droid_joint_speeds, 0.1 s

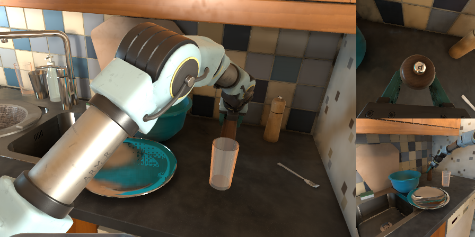R joints 78 46 15 70 13 32 141, 500 -840 101, 47 -40 -79, -64 -76 1, 46. Torso joints 630. Camera -104 -271 504, 77 -46 -44, -49 -87 5

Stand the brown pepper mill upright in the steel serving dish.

[-0.03, -0.31, -0.01, 0.18, 0.04, 0.13, 0.03, 0.54, 0.000]
